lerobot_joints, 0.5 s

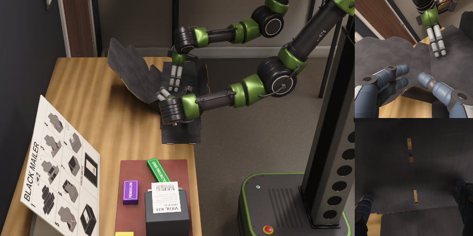R joints -19 17 77 -40 -98 -69, 583 -130 917, 19 1 -98, 4 100 2, 126, tips 0 -75 145, 12 75 147, -12 74 147. L joints 10 26 56 49 -108 -51, 616 102 1002, 30 -93 -21, -75 -9 -66, 15, tips 0 16 144, 12 -16 145, -12 -16 145. Torso joints 758. Base. Camera 640 1461 1974, -4 -78 -62, -100 4 1
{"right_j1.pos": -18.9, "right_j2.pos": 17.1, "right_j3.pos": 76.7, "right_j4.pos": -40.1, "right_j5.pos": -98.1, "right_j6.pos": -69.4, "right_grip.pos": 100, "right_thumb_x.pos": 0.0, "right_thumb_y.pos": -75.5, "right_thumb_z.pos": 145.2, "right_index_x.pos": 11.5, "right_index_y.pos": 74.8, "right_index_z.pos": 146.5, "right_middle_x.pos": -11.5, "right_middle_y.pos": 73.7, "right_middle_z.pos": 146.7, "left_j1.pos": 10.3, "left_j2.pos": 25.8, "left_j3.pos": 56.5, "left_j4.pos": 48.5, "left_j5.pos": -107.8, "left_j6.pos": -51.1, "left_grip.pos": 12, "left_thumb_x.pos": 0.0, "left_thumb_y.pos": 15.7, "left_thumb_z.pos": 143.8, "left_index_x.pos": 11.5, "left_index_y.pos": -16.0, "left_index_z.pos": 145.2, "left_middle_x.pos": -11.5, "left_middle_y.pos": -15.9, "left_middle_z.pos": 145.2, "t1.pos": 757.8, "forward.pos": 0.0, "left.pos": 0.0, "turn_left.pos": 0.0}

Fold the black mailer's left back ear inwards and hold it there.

{"right_j1.pos": -19.4, "right_j2.pos": 17.4, "right_j3.pos": 74.2, "right_j4.pos": -41.2, "right_j5.pos": -97.0, "right_j6.pos": -67.7, "right_grip.pos": 94, "right_thumb_x.pos": 0.0, "right_thumb_y.pos": -65.5, "right_thumb_z.pos": 149.0, "right_index_x.pos": 11.5, "right_index_y.pos": 55.8, "right_index_z.pos": 151.5, "right_middle_x.pos": -11.5, "right_middle_y.pos": 73.6, "right_middle_z.pos": 146.7, "left_j1.pos": 9.1, "left_j2.pos": 31.3, "left_j3.pos": 34.3, "left_j4.pos": 80.7, "left_j5.pos": -105.5, "left_j6.pos": -16.5, "left_grip.pos": 16, "left_thumb_x.pos": 0.0, "left_thumb_y.pos": 19.6, "left_thumb_z.pos": 144.9, "left_index_x.pos": 11.5, "left_index_y.pos": -18.0, "left_index_z.pos": 146.2, "left_middle_x.pos": -11.5, "left_middle_y.pos": -17.9, "left_middle_z.pos": 146.2, "t1.pos": 756.9, "forward.pos": 0.1, "left.pos": 0.0, "turn_left.pos": 0.0}
